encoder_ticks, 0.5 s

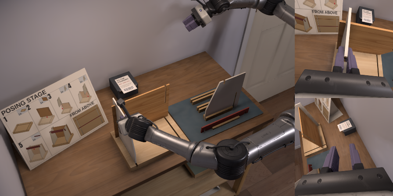R joints 96 27 -78 89 -103 52 22, 655 -10 381, 58 59 -57, 71 -70 0, 28. L joints 101 69 -109 70 -43 39 -51, 650 529 244, 71 -41 -57, -50 -87 0, 6. Torso joints 498. Base. Camera 112 1206 1293, 37 -58 -73, -85 -53 -1
3136,2357,1157,3061,871,2637,2295,28,3196,2829,810,2847,1560,2490,1464,6,498,0,0,2048

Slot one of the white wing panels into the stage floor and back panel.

3137,2357,1157,3061,871,2637,2295,28,3185,2829,815,2845,1567,2486,1455,0,498,0,0,2048
